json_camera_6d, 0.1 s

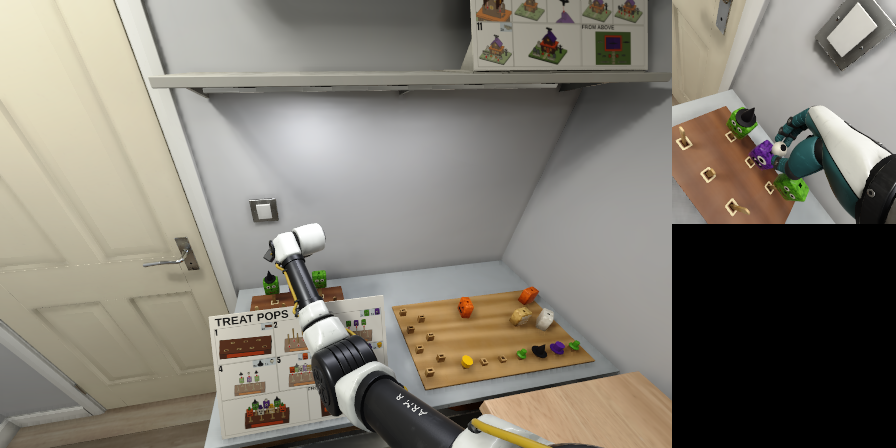R -138 148 810, -2 81 59, -52 -51 69, 19, tips 15 27 125, 24 61 126, 7 61 125, -10 41 60, -22 41 55. Base. Head -23 33. Camera 759, 0 -84 -55
{"arm": {"position": [-0.138, 0.148, 0.810], "rotation": [-0.854, 0.289, -0.432, -0.519, -0.510, 0.686], "gripper": 0.019, "thumb": [0.015, 0.027, 0.125], "index": [0.024, 0.061, 0.126], "middle": [0.007, 0.061, 0.125], "ring": [-0.010, 0.041, 0.060], "little": [-0.022, 0.041, 0.055]}, "base": [0.000, 0.000, 0.000], "head": [-0.409, 0.574]}

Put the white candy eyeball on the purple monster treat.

{"arm": {"position": [-0.138, 0.151, 0.812], "rotation": [-0.854, 0.289, -0.431, -0.519, -0.510, 0.686], "gripper": 0.005, "thumb": [0.017, 0.033, 0.123], "index": [0.024, 0.057, 0.124], "middle": [0.006, 0.060, 0.124], "ring": [-0.010, 0.041, 0.061], "little": [-0.021, 0.040, 0.055]}, "base": [0.000, 0.000, 0.000], "head": [-0.409, 0.575]}
